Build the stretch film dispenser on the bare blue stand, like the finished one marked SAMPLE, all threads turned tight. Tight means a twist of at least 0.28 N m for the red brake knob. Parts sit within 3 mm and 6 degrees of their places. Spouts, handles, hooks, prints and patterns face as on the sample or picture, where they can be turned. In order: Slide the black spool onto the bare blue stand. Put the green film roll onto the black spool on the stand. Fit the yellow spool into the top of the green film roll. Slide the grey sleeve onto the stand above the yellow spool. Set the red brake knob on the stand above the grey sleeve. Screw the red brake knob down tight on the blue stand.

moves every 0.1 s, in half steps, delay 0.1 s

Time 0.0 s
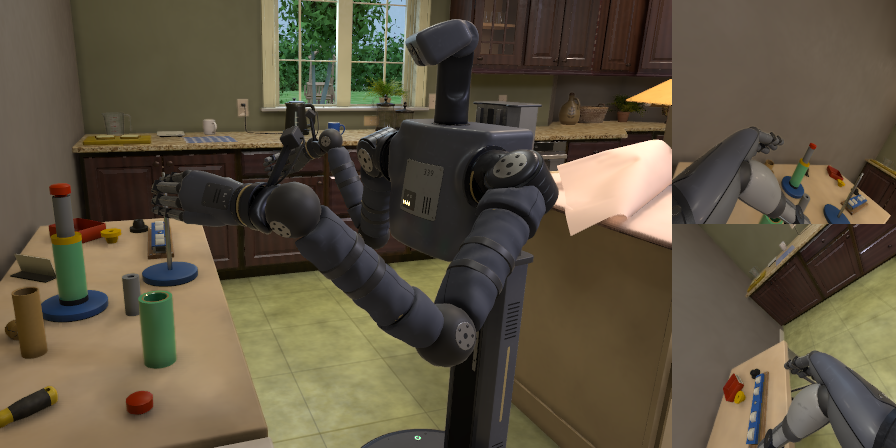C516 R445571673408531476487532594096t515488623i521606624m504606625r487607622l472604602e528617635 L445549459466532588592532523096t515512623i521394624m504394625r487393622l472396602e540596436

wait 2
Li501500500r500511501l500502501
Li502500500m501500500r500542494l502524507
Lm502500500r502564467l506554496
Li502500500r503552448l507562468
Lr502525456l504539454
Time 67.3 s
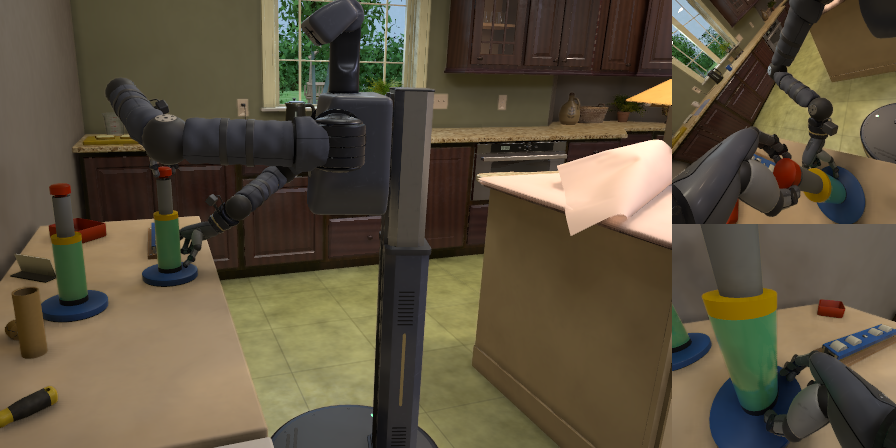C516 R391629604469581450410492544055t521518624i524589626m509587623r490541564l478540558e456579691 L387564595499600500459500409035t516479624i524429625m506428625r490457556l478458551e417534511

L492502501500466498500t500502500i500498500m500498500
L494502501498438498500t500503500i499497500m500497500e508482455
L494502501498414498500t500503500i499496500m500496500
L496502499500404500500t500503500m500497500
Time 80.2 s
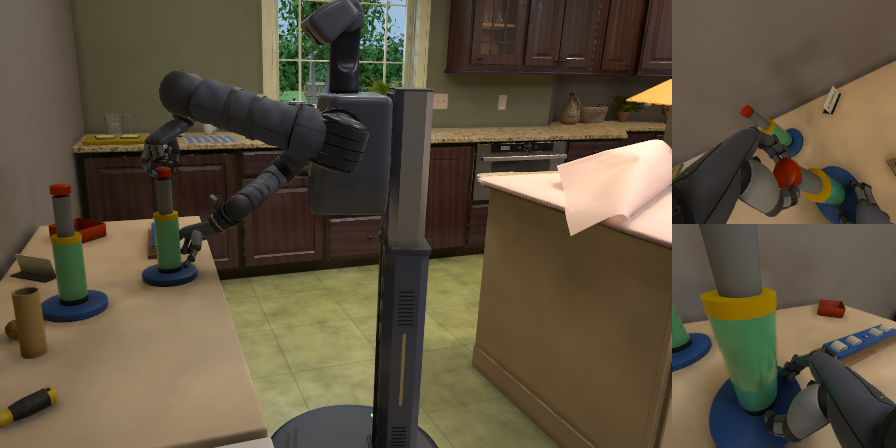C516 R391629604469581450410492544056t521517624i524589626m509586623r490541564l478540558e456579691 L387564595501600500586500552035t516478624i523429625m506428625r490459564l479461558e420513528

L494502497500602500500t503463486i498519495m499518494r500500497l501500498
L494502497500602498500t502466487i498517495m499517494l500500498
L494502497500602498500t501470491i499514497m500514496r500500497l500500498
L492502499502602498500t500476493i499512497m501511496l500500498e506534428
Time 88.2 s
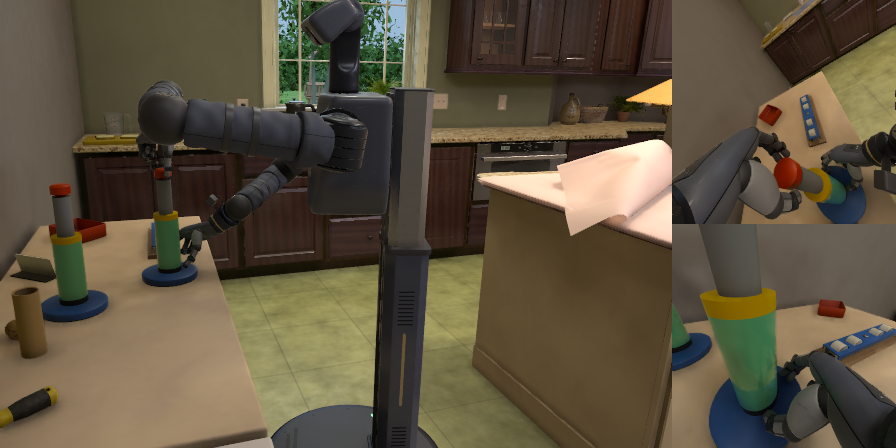C516 R391629604469581450410492544056t521517624i524589626m509586623r490541564l478540558e456579691 L387565595500600499566500425047t515484625i523422626m507422626r490460563l478461556e420523497

L494502501500398500500r500500502
L494502501500396500500l500500502
L494502501500396500500e497464587
L494502501500396498500r500500501e502466594
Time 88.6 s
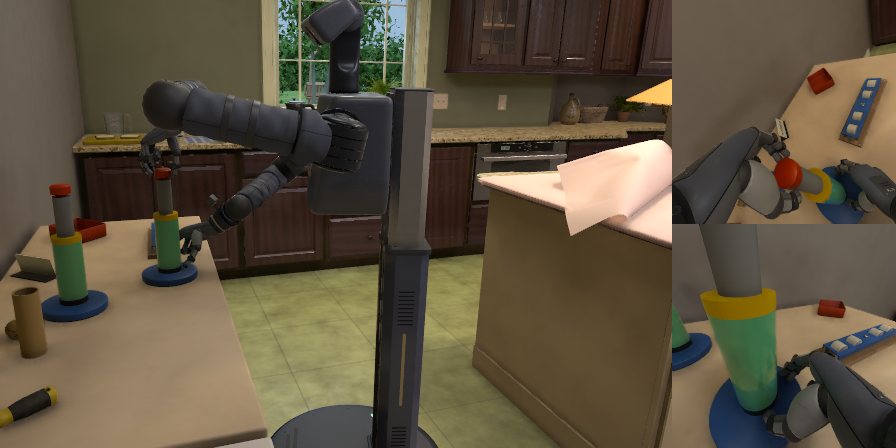C516 R391629604469581450410492544056t521517624i524589626m509586623r490541564l478540558e456579691 L387565595500600500599500489047t515484625i523422626m507422626r490460565l479461559e419517508

L496502501500396498500
L496504499498396498500
L496504499498402498500e507506590
L496504499498418498500
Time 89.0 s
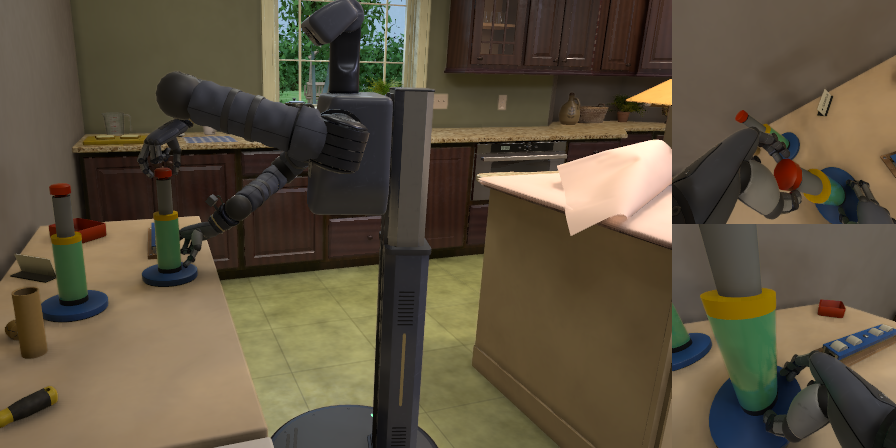C516 R391629604469581450410492544056t521517624i524589626m509586623r490541564l478540558e456579691 L387564595500600500580500559047t515484625i523422626m507422626r490460566l479461559e419514528

L498502500498442500500
L496504499500470500500
hold
L496504499500500498500
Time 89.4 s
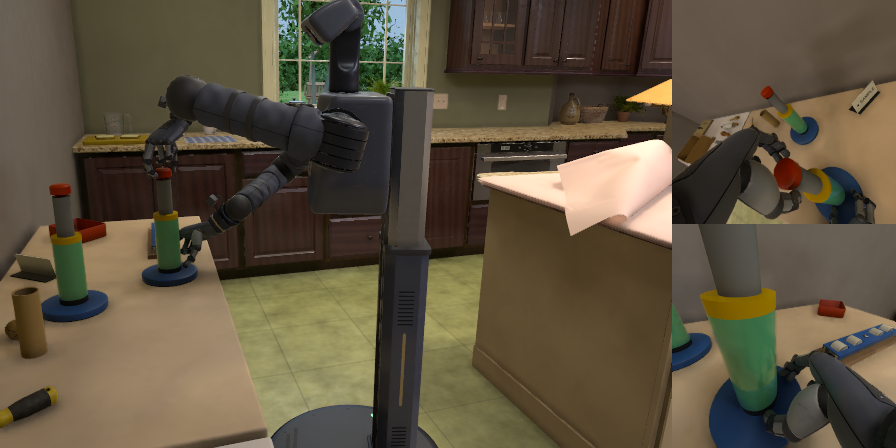C516 R391629604468581450410492544056t521517624i524589626m509586623r490541564l478540558e456579691 L387565595500600500554500584047t515484625i523422626m507422626r490460566l479461559e421516539

L496502501
hold
hold
L494502499500504500500t500495500i500506500m500505500
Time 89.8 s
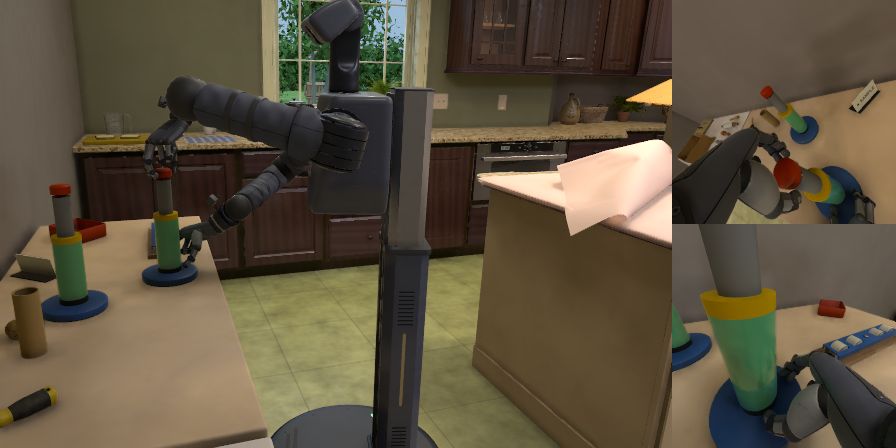C516 R391629604469581450410492544056t521517624i524589626m509586623r490541564l478540558e456579691 L387565595500600500555500584047t515484625i523422626m507422626r490460566l479461559e421516539

L494502499500510500500
L494502499500518500500t500495500i500506500m500506500
L496502499500532500500t500495500i500504500m500504500
L496504499500560498500t500493499i500505499m500504499r500500499
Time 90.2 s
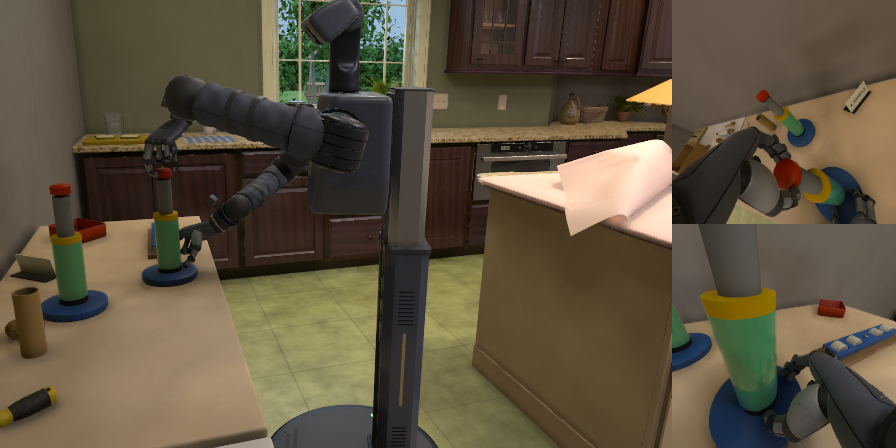C516 R391629604469581450410492544056t521517624i524589626m509586623r490541564l478540558e456579691 L387564595500600500563500578038t515481625i523428626m507427626r490460566l479461559e420515537

L494504499500586498500t501478494i499512497m499510496r500500497l500499498e495484426
L494504499500600500500t502466488i498518494m499517493l501500497
L496502499500602500500t502468489i498516495m499515494r500500497l501499497
L494502499500602500500i498517496m500515495r500500497l501499498
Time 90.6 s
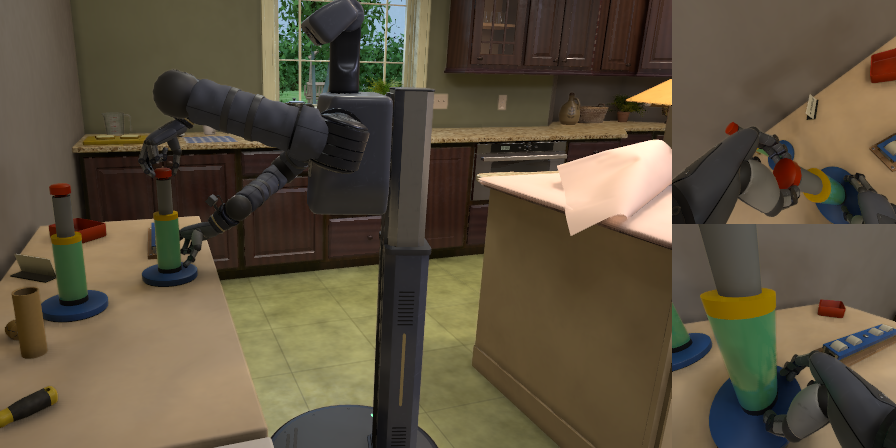C516 R391629604468581450410492544056t521517624i524589626m509586623r490541564l478540558e456579691 L387565595500600499597500526034t516478624i524430625m506429625r490460564l479461557e419513523

L494502499500602498500t501470491i498516496r500500497l501500498e504518409
L494502497500602498500t501472492i499515497m500514496r500500497l500500498
L494502499500602500500t500476494i499513497m500512497r500500497l500500498
L494502499502598500500t500481496i499510498m500509498l500500498
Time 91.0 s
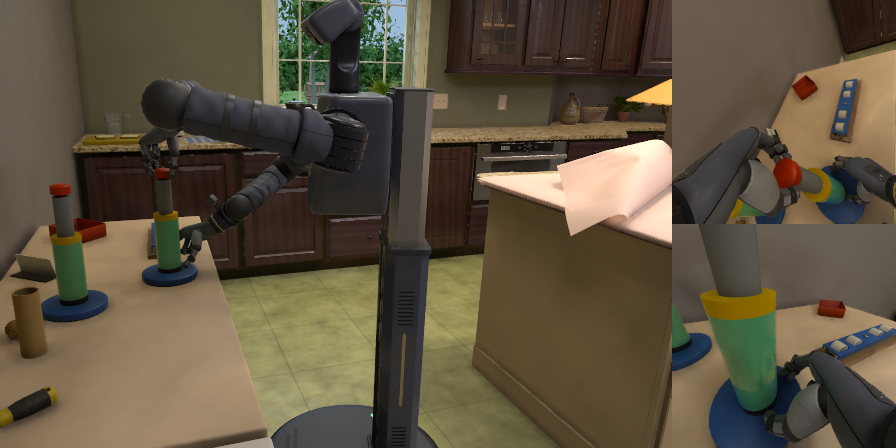C516 R391629604469581450410492544056t521517624i524589626m509586623r490541564l478540558e456579691 L387565595500600499588499453034t516478624i524430626m506429625r490460560l479460555e420517505

L492502499502594498500t500488497i499507498m500506498r500499497l500499498
L492504499500592498500t500491498i499505499m500505498l500499498
L492504499500594498500t499493499i499504499m500504499
L492502499500596498500t499490498i499505499r499498499
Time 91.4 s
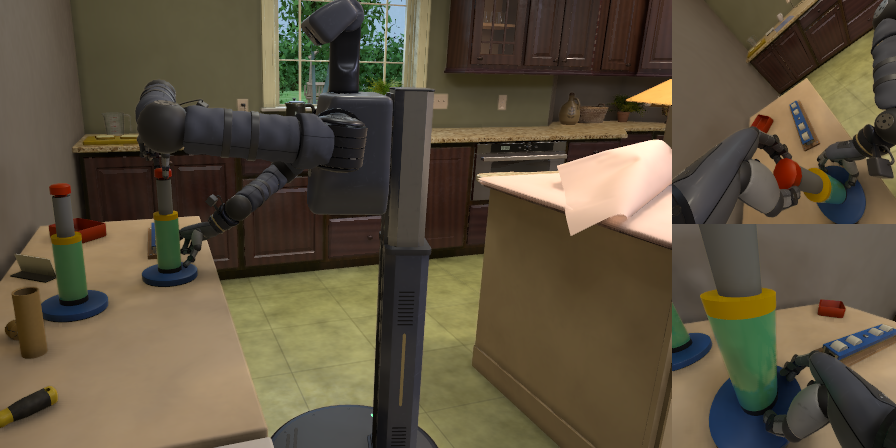C516 R391629604469581450410492544056t521517624i524589626m509586623r490541564l478540558e456579691 L387565595499600499538499408036t516480624i524430626m507428625r490459557l479459552e420526497

L492502499500598498500t499483496i499508498m499507498r499499500
Re501508494 L492504499500590498500t500477494i498512497m499511496e487522561
L494502501500574498500t500477494r500499500e490506559
L494502501500548498500t500476494i498513497m500512496r500499499l500499499
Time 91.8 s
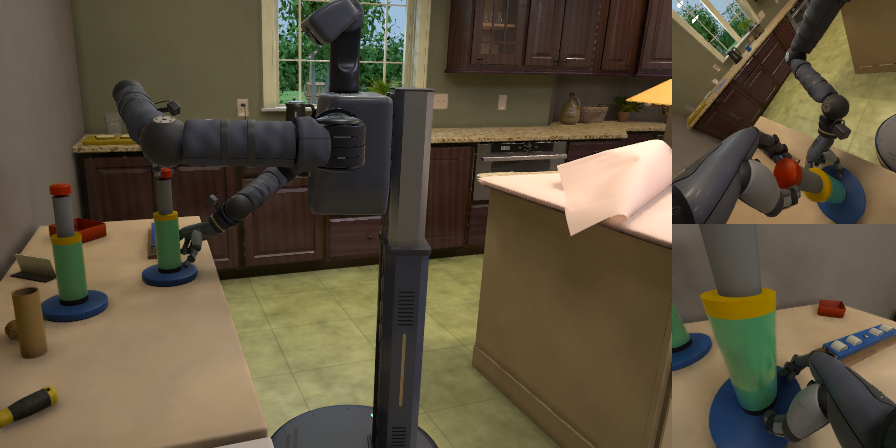C516 R391629604468581450410492544056t521517624i524589626m509586623r490541564l478540558e456579691 L387565595498600500473500404035t517479624i524429625m506429625r490458557l478459552e417534506

hold
Lt499475493
L494502501498500498500
Lt498477494m500511497
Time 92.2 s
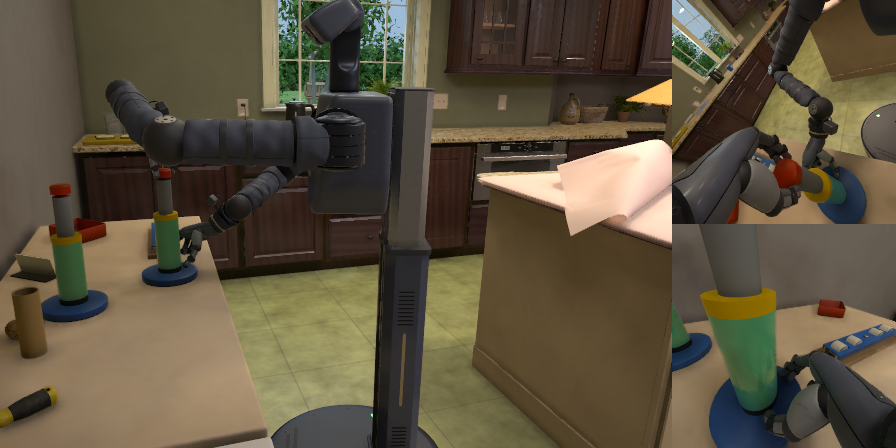C516 R391629604468581450410492544056t521517624i524589626m509586623r490541564l478540558e456579691 L387565595498600501459500409035t517479624i524430625m507429625r490457556l478458551e417535511

Lt498479494i499511497m500510497
L492502501500496498500t499490498i499505499m500505499
L492502501500492498500t501500500i500499500m499500500
L492502501498484498500t501501500i500498500m500499500
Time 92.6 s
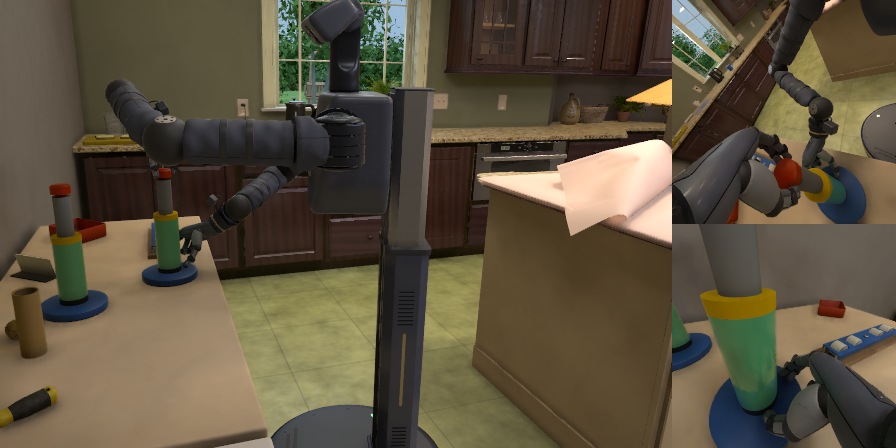C516 R391629604468581450410492544056t521517624i524589626m509586623r490541564l478540558e456579691 L387565595499600501460500408036t516480624i524429625m507428625r490457556l478458551e417534511

L492502501498474498500t500502500i500497500m500497500
L494502501500450498500t500503500i499496500m500496500
L494504499500422498500t499504500i499495500m500496500r500501502l500501502
L496504499500406498500t499503500r500503504e514462444
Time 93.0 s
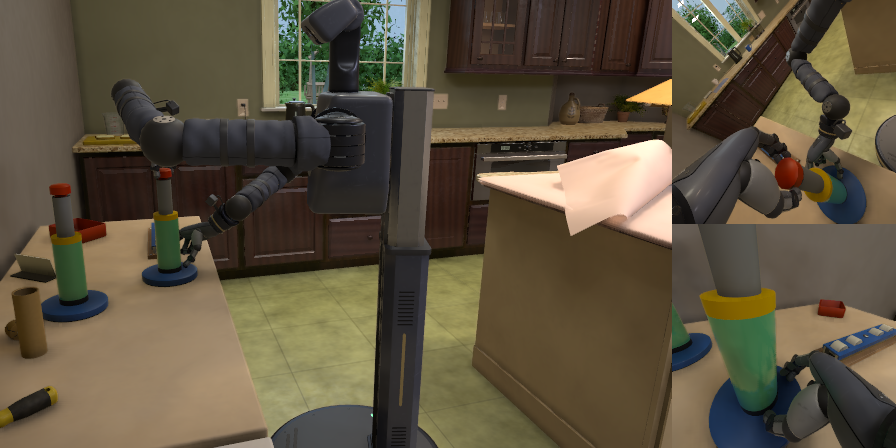C516 R391629604469581450410492544056t521517624i524589626m509586623r490541564l478540558e456579691 L386565595499600500487500401043t517483624i524425626m507425626r490457556l478458551e417534506

L498502500500406500500t499501500i500498500r500502506l501502505
L498500502500406500500r500501504l501501503
L496502501502406498500t499499500l501502504e504464501
L496504501502406498500r500500502l501502503e499478518
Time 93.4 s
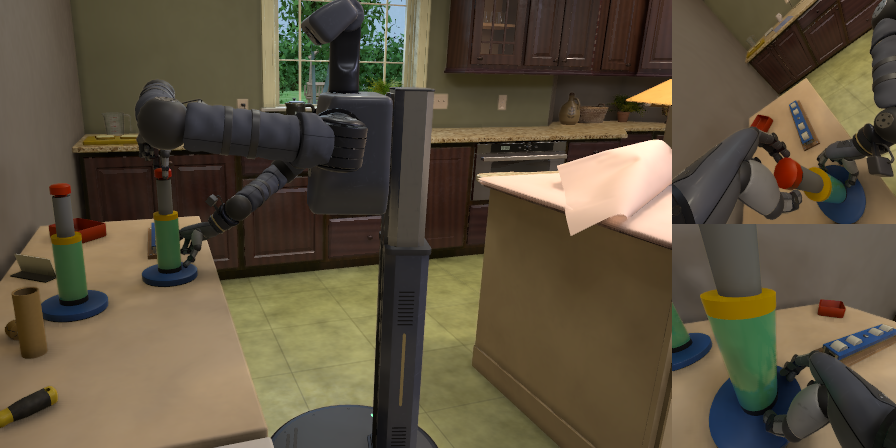C516 R391629604469581450410492544056t521517624i524589626m509586623r490541564l478540558e456579691 L387565595499600499553499415047t516484624i524423626m507423626r490459562l478460555e420525497

L494504501500402498500r500500502
L494502501500398500500r500500502l500500502
L493500503500396500500r500500502
L496502501500396500500r500500502e495468584
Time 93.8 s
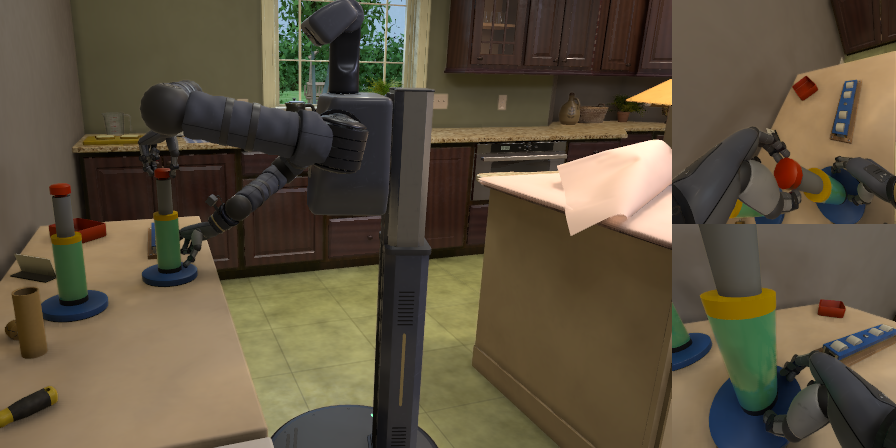C516 R391629604469581450410492544056t521517624i524589626m509586623r490541564l478540558e456579691 L387565595500600500596500470046t515484624i524423626m507423626r490460564l479462558e419519504

L496502501500396500500l500499501e500468593
L496504501498396498500
L494504501498396498500e506498596
L496504499498402498500
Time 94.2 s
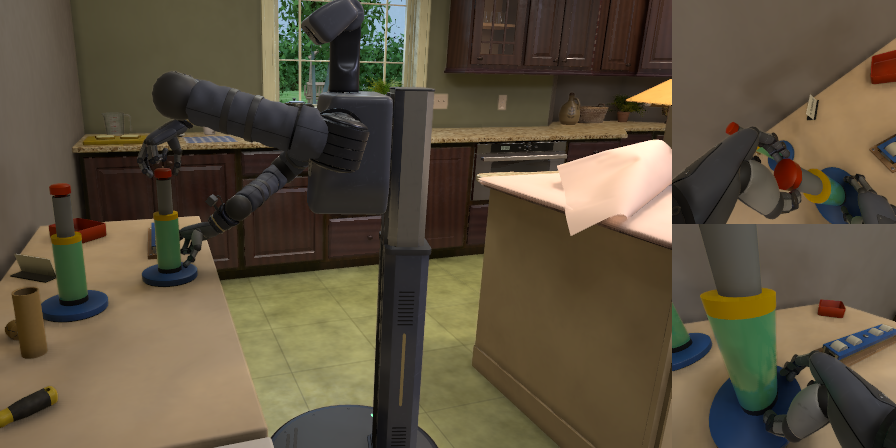C516 R391629604468581450410492544056t521517624i524589626m509586623r490541564l478540558e456579691 L387565595500600500590500544046t515484624i524423626m507423626r490460566l478461560e419514523

L496502499500420498500
L498504500500442498500
L496504499500470500500e505502527
hold
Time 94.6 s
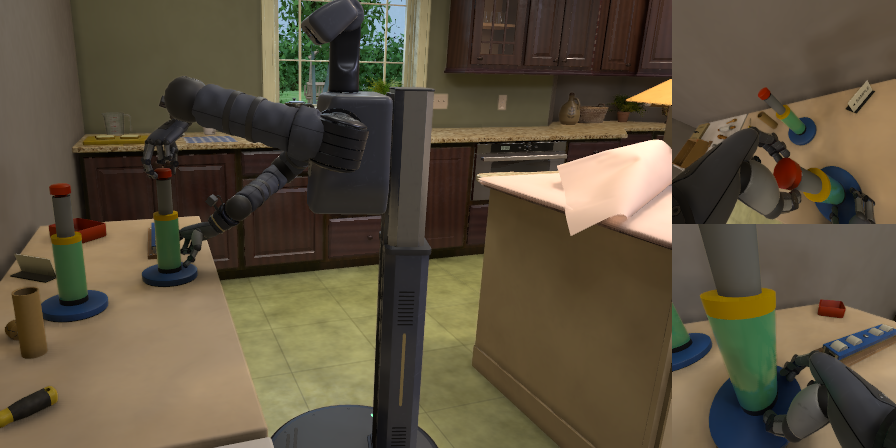C516 R391629604468581450410492544056t521517624i524589626m509586623r490541564l478540558e456579691 L387565595500600500556500583046t515484624i524423626m507423626r490460566l478461560e420516538

hold
L494502499500500498500
hold
hold
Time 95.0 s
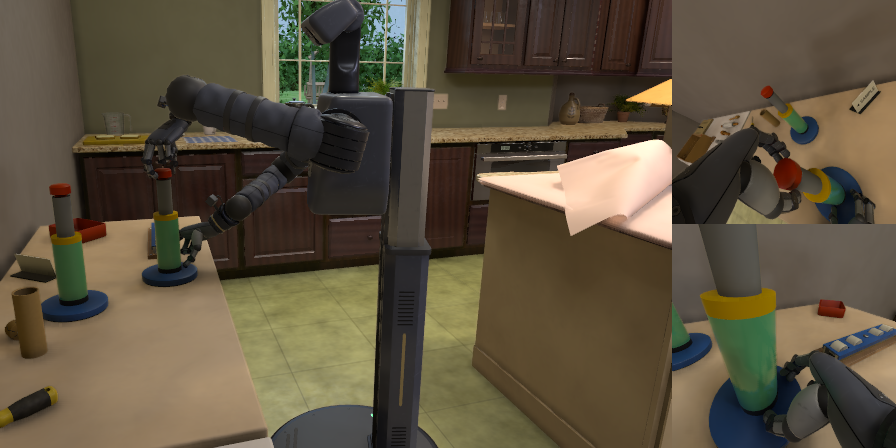C516 R391629604468581450410492544056t521517624i524589626m509586623r490541564l478540558e456579691 L387565595500600500554500584046t515484624i524423626m507423626r490460566l478461560e421516539

L496504499500504500500t500494500i500506500m500507500
L496504499500510500500t500491500i500509500m500509500
L494502499498520500500t501488498i500506499m499506498r500500499l501500499
L494502499498532500500t502474492i499512497m499512495r500500497l501500497
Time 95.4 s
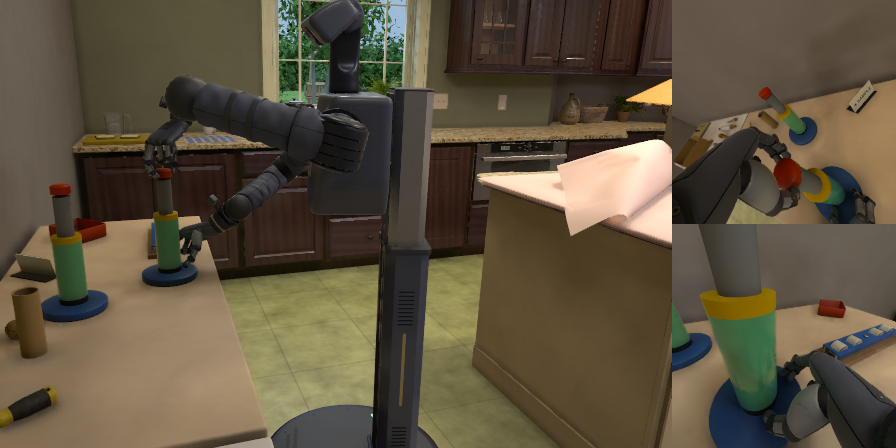C516 R391629604468581450410492544056t521517624i524589626m509586623r490541564l478540558e456579691 L387565595500600500558500581037t515480625i524427626m507428626r490460566l478461560e420516538

L496502499500552498500t504458483i498519494m499519491
L494502499500570498500r500500497
L494500499500580500500i498520494m500519492r500500497l500500498e496486428
L494500499500582500500t504459482i497520494m500520492l500500498
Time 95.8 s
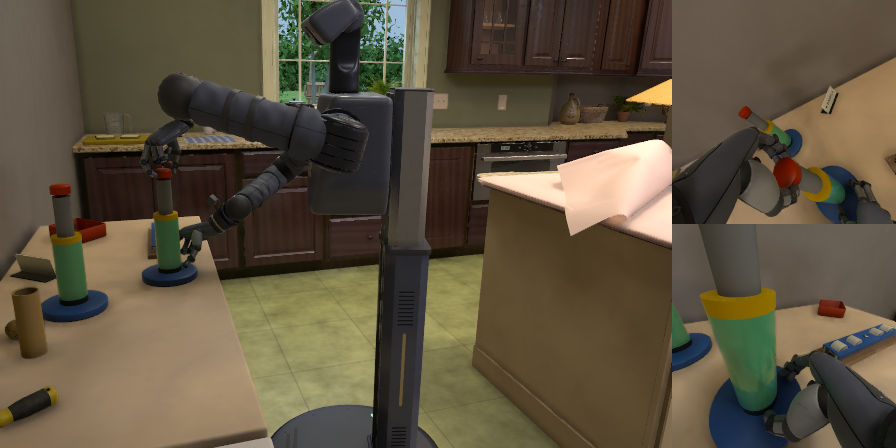C516 R391629604468581450410492544056t522517624i524589626m509586623r490541564l478540558e456579691 L387565595501600499586500550034t516477624i524428625m506428625r490460562l479461557e419514530

L492502499500582500500r500500497l500499498
L492500499502582500500r500500497l501499498
L492500499502582498500e503514425
L492502499500578500500t503459482r500499497l500499498e505514434
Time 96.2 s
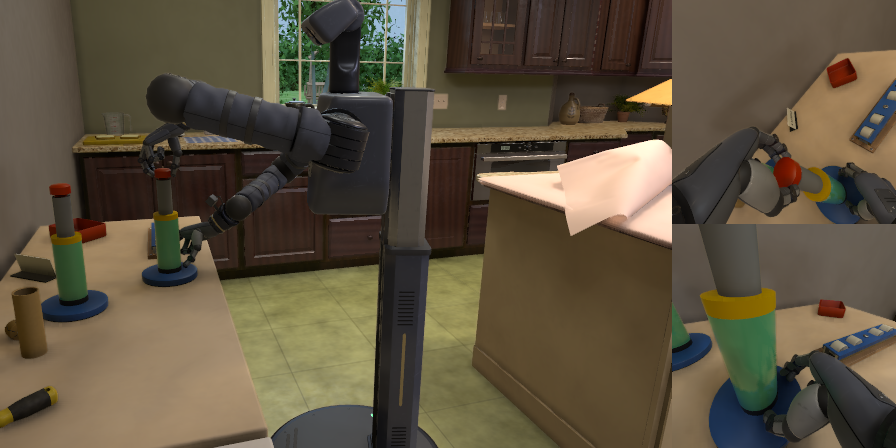C516 R391629604468581450410492544056t522517624i524589626m509586623r490541564l478540558e456579691 L387565595500600499600500493034t516477624i524428625m506428625r490460559l479460554e419515514

L492500501500564500500
L492500501502546500500
L492500501502524500500i497521494r500499499l500499498
hold
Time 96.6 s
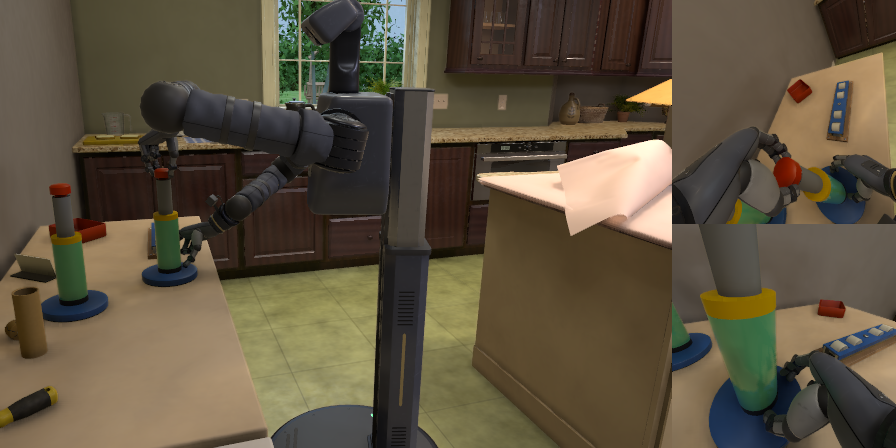C516 R391629604468581450410492544056t522517624i524589626m509586623r490541564l478540558e456579691 L387565594500600500588500453034t516477624i524428625m506428625r490459557l478459552e420518503

hold
L492500501500522498500t501468489i498516496m500515495r500499500
L492500501500548498500t500489498i500506499m500505499r499500500
L494502501500570498500t500499500i500501500m500501500r500501500l500500501
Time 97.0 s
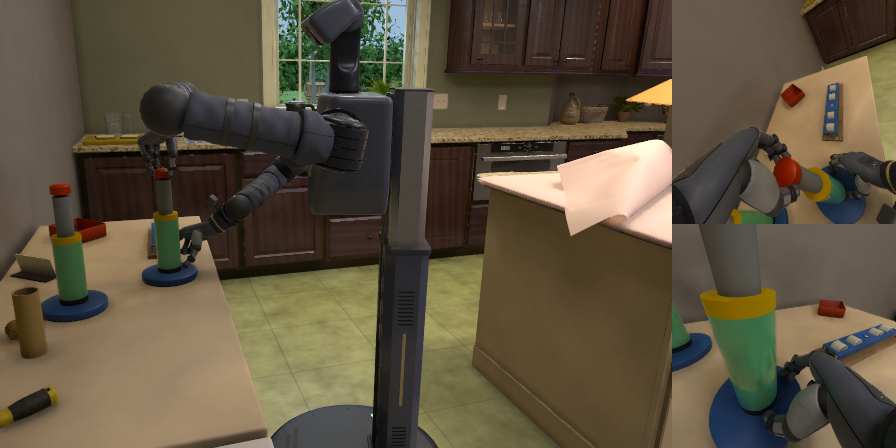C516 R391629604468581450410492544056t522517624i524589626m509586623r490541564l478540558e456579691 L387565594500600499582500442034t516477624i523428625m506428625r490458556l478458551e420519501

L494502501500584500500t500499500m500501500r500501500
L494502501500592500500
L494502499500594500500t499491499i500503500m500502500r500501509l501503508
L494504499500596498500t499479496i499508499m500507498r500501507l501503506
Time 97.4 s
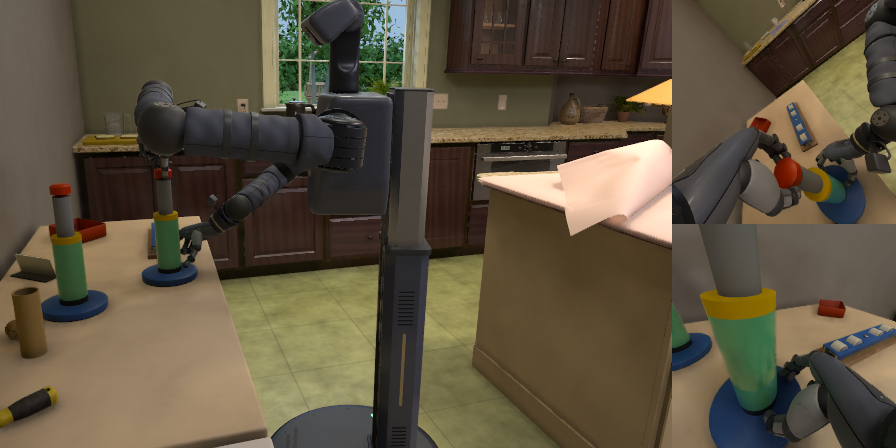C516 R391629604468581450410492544056t522517624i524589626m509586623r490541564l478540558e456579691 L387565595499600499534499406037t517480625i524427625m506427625r490459557l478458552e420527497

L494504501500596498500t501468490i498514496m500514495r500500503l501501503
Re501508494 L496504501502586500500t501467488i498517495m500516494r500500497l501499498e488518557
L495502503502570500500t501471490i498515496m500514495r500500497
L495502503500542500500t500473492i498513497m500512496r500500497l500500498
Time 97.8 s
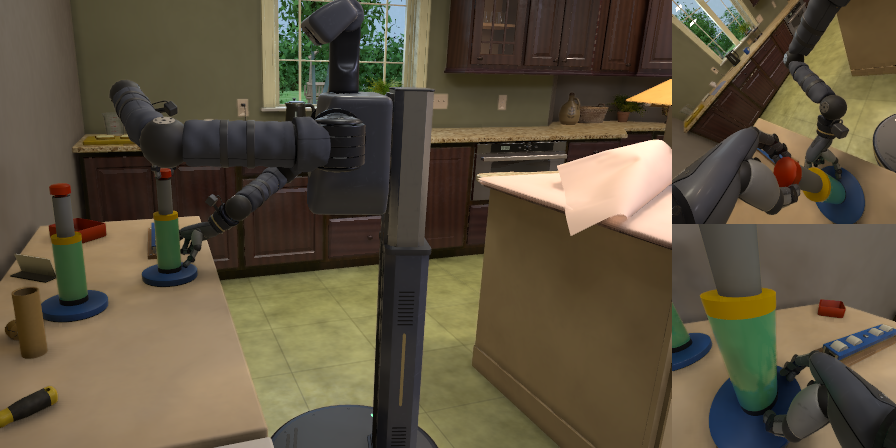C516 R391629604469581450410492544056t522517624i524589626m509586623r490541564l478540558e456579691 L387565594500600501471500404034t517477624i524428625m506428625r490460561l479460555e417535506

Lt500475492i498512497r500500497l500500498
Lt500476494i498511498m500510497l500500498
L496502501t500479494i499510498m500509497r500499498l500499498
Lt500482496i499508499m500507498
L496502501498498500500t500492498i500503499m500503499
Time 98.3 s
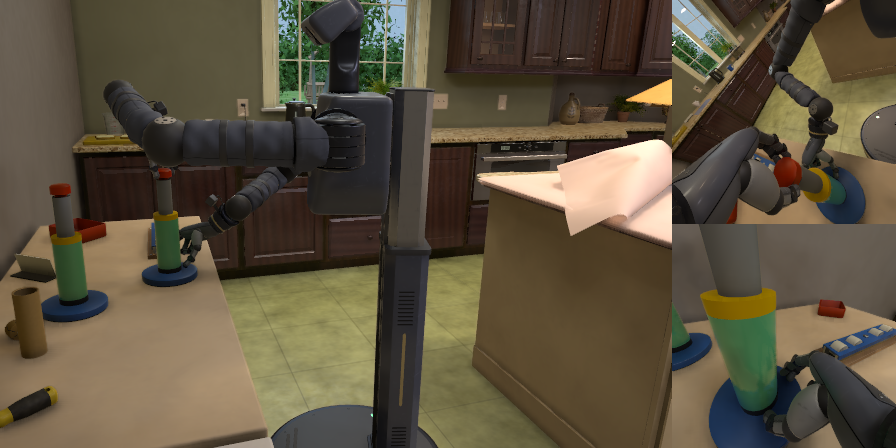C516 R391629604469581450410492544056t522517624i524589626m509586623r490541564l478540558e456579691 L387565594500600501459501409035t517477625i524428625m506428625r491460558l479460553e417535511

L496502501500492500500t500501500i500499500m500499500r500501501l500501501
L496502501500482500500t500502500i500498500m500498500
L496502501500472500500t500502500i500497500m500497500
L494502501498446500500t501503500i500496500m500496500
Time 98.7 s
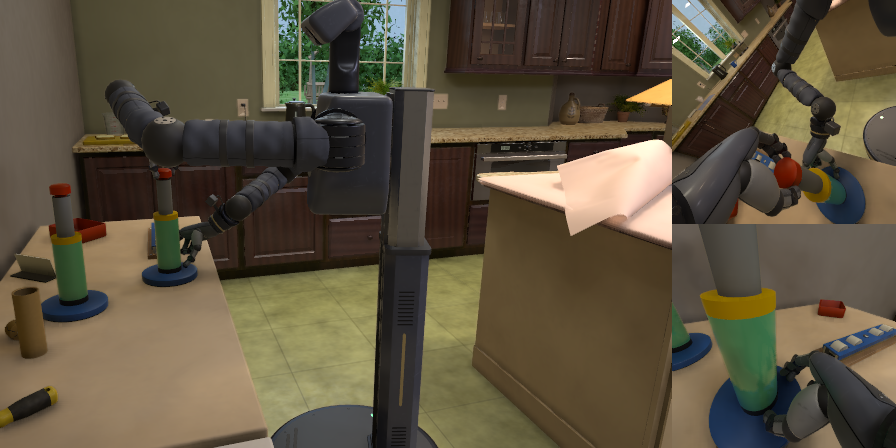C516 R391629604468581450410492544056t522517624i524589626m509586623r490541564l478540558e456579691 L387565595500600500465500406038t516480625i524426625m505427625r491460558l478460553e417535509

L494504499498418500500t500505500i500496500r500500502l500500502e512470441
L496502499500406500500i499499500
L498502500502404500500t499502500i499500500m501499500r499499504
L498502502502406500500t499500500r500500504l500500502
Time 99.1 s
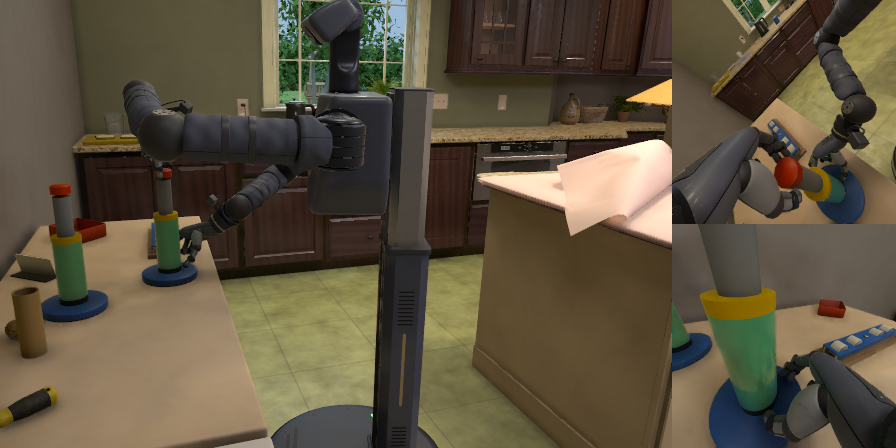C516 R391629604468581450410492544056t522517624i524589626m509586623r490541564l478540558e456579691 L387565594500600499516499401047t516484625i524422625m506423625r491460560l478460555e419530499

L496504501500406500500t499499500r500501503e504468503
L494502501500404498500r500500502
L494502501502400498500r500500502l500500502
L494500501500398500500
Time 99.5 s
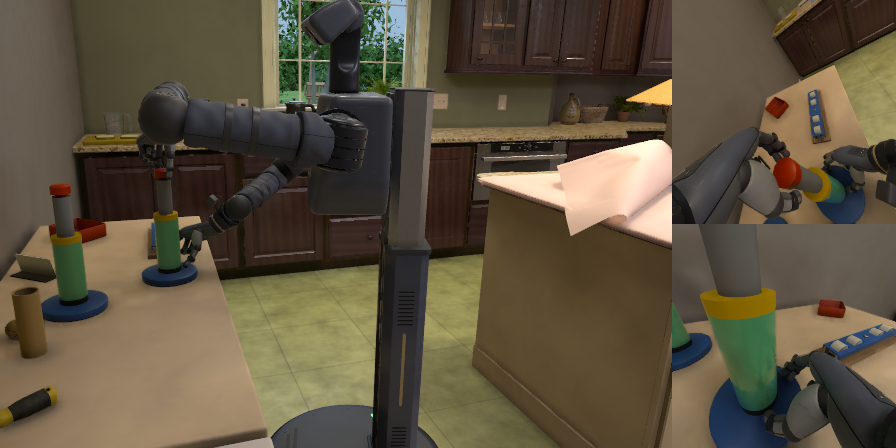C516 R391629604468581450410492544056t522517624i524589626m509586623r490541564l478540558e456579691 L387565594500600499575499434047t515484625i523423625m506422625r490460564l478460556e420522499

L496502501500398500500r500500502
L495502503500396500500l501501502e497470589
L496504501500396498500
L494504501498396498500e503486598
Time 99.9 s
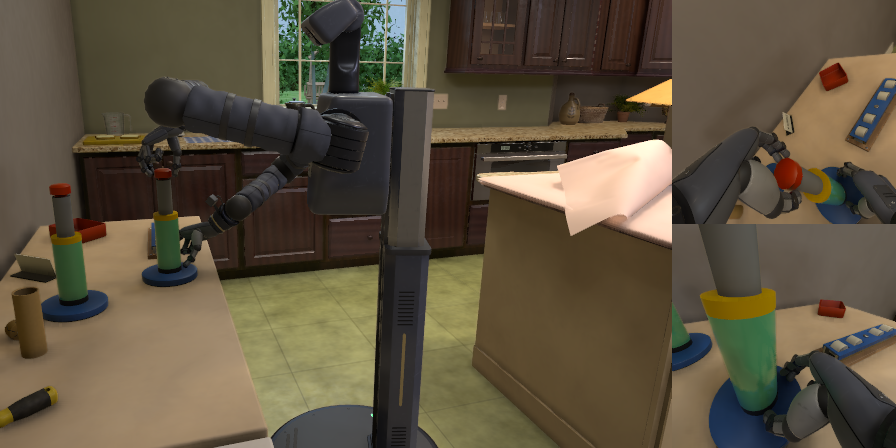C516 R391629604468581450410492544056t522517624i524589626m509586623r490541564l478540558e456579691 L387565595500600500600500502047t515484625i523423625m506422625r490460566l478460558e419515514

L494504499498398498500
L496504499498406498500
L498504500498422498500
L498504500500446500500e506508546
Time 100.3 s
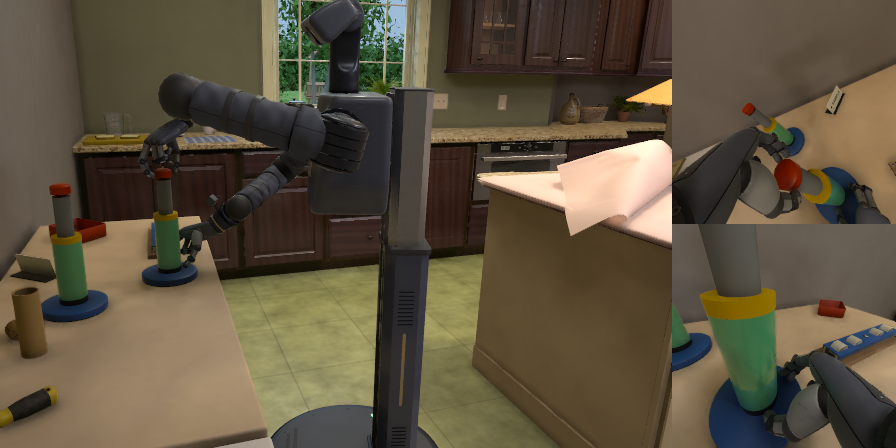C516 R391629604468581450410492544056t522517624i524589626m509586623r490541564l478540558e456579691 L386565595500600500573500568047t515484625i523423625m506422625r490460566l479461560e420515533

L496502501500476500500
hold
hold
L496504499
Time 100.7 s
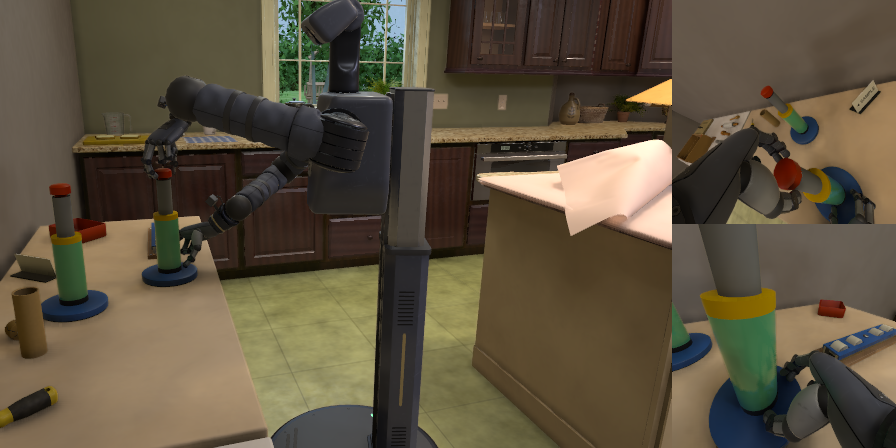C516 R391629604468581450410492544056t522517624i524589626m509586623r490541564l478540558e456579691 L387565595500600500555500584047t515484625i523423625m506422625r490460566l479461560e420516539

hold
hold
L494502499500504498500t500492500i500507500m500508500
L494502499500508498500t500487500i500512500m500512500
L494502499500518500500t500495500i500505500m500505500
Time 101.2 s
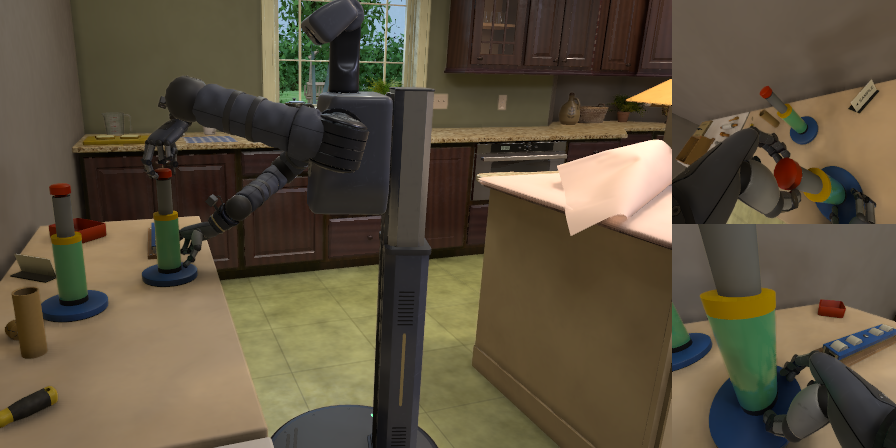C516 R391629604468581450410492544056t522517624i524589626m509586623r490541564l478540558e456579691 L387565595501600500556500583040t515481625i523426625m506426625r490460566l479461560e420516538

L496504501500532500500t501487497i500503499m500503498r500500499l500500499
L496504501500552500500t503470490i499511497m499511495r500500497l500500498
L494502499500570500500t504456481i498520493m499519491l501500497e496484440
L492502499500580500500i498521493m499520491r500500497
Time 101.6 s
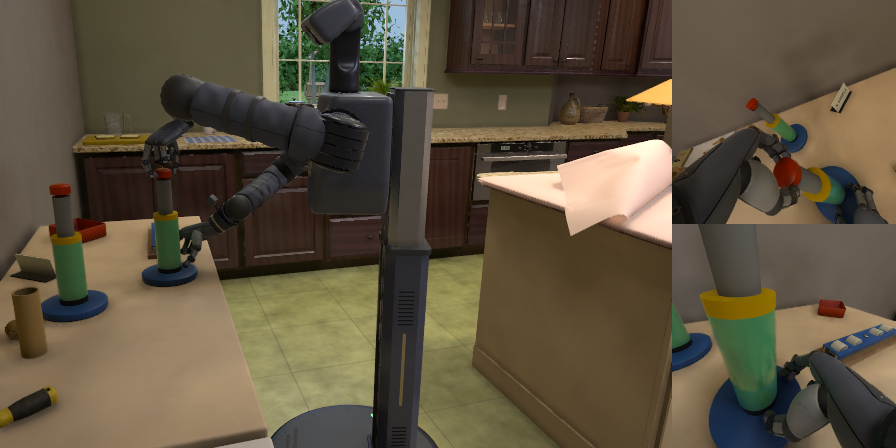C516 R391629604468581450410492544056t522517624i524589626m509586623r490541564l478540558e456579691 L387565595500600500578500563035t516477624i524428625m506427625r490460564l479461558e420515533

L492502499500582500500t504456481i497524493m499523491r500500497l501499497
L492502497500582500500r500500497
L492502499500582500500t504456480i497523493r500500497l500500498e501506423
L492502499500582498500r500500497l500500498e503512423
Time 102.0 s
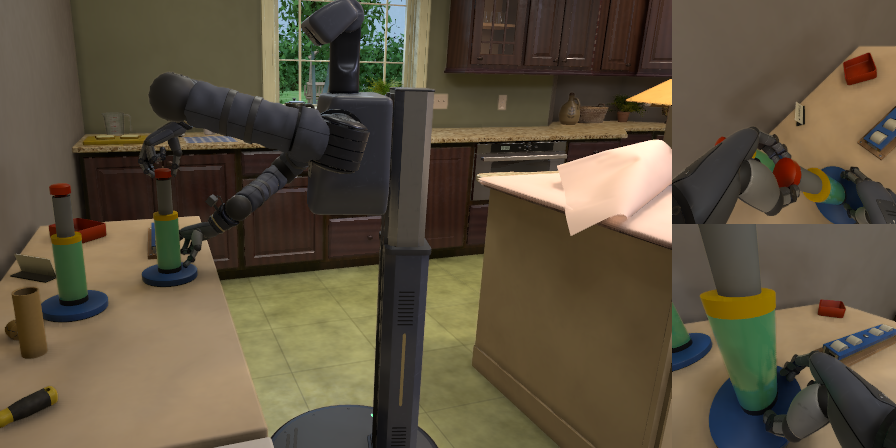C516 R391629604468581450410492544056t522517624i524589626m509586623r490541564l478540558e456579691 L387565595500600499600500508033t516477625i523429625m505429625r491460561l479460555e419514518

L492502499500578500500e504518432
L492502499500564500500r500499498l500499498
L492502499500544500500
L492502499502524500500
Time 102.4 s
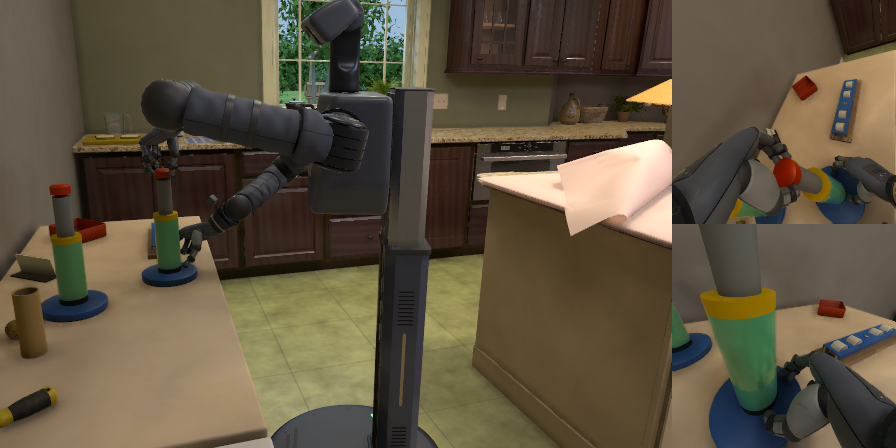C516 R391629604468581450410492544056t522517624i524589626m509586623r490541564l478540558e456579691 L387565595500600499591500458033t516477625i524429625m505429625r491460558l479460553e420517505

Lm501522491r499499498l500499499
hold
hold
L492502501500522498500t503456480r500498499l500499499
